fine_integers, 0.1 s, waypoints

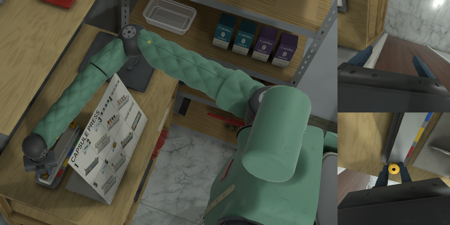R 789 -21 80, 0 0 -100, -87 -50 0, 29. L 888 233 208, 0 0 -100, 0 100 0, 110. Base. Camera 287 568 1635, 7 -54 -84, -96 -27 10
78945,-2102,7972,27163,-15761,1,2893,88791,23276,20757,-5,-31391,-12,11000,0,0,0

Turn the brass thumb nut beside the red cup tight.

78876,-1994,8101,27130,-15750,0,3893,88774,23300,20781,-3,-31406,-23,11000,17,-43,4
